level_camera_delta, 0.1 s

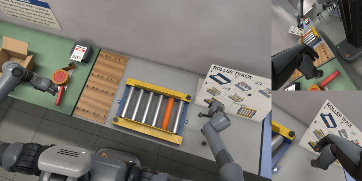R 417 1088 295, 0 100 0, 45 0 89, 38, tips 16 20 123, 26 74 125, 6 74 125, -13 40 66. L -488 1012 390, 0 100 1, -98 0 21, 43, tips 17 -17 124, 26 -76 125, 6 -76 125, -13 -40 66. Base. Camera 1221, -1 93 36, 100 1 0

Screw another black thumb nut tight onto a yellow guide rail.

R554501500500530500501t500500500i500500499r500500500 L500500500500500500499t500500500i500500500r500500500 B500500500
